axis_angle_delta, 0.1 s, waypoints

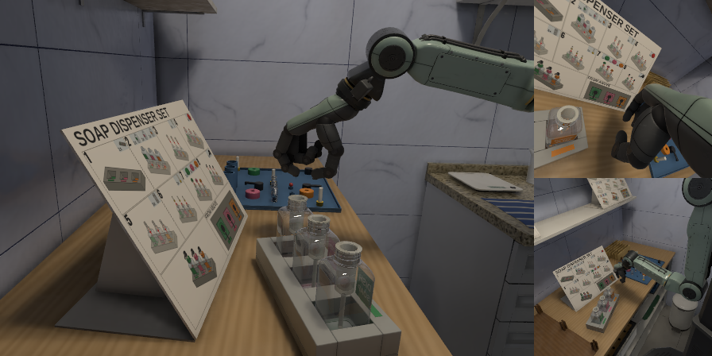R 487 96 140, 0 1 -100, 99 -12 0, 11, tips 22 35 129, 23 78 131, 8 52 89, -13 49 80. Base. Camera 295 766 341, 36 -89 -28, -92 -39 4

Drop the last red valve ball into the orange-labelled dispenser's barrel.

position: 2.0 -4.9 -1.3; rotation: -0.08 -0.03 -1.00 8.5; gripper: 1.1; thumb: 0.0 0.0 0.0; index: 0.0 0.0 0.0; middle: 0.0 0.0 0.0; ring: 0.0 0.0 -0.1
base: 0.0 0.0 0.1
